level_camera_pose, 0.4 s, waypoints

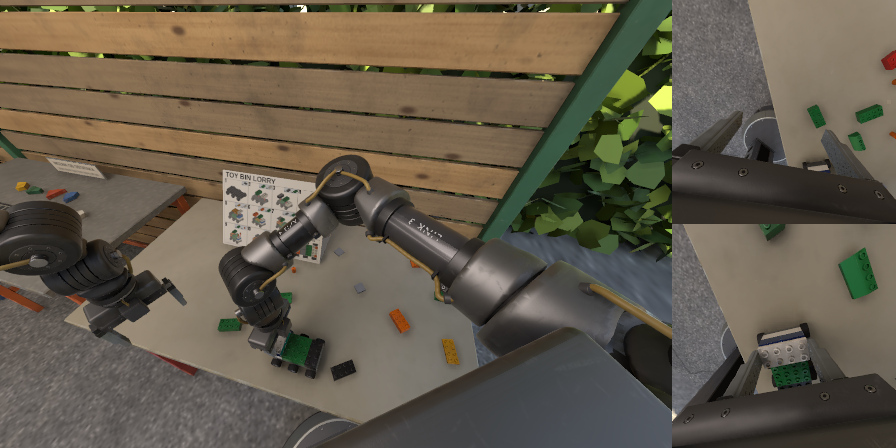R -152 622 216, -1 100 1, 27 -1 96, 63. L -419 518 220, 0 100 0, 63 0 78, 110. Base. Camera 709, 0 69 72, 100 0 0
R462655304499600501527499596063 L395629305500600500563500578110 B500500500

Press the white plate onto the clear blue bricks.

R462659304500600500527500596051 L395630305500600500563500578110
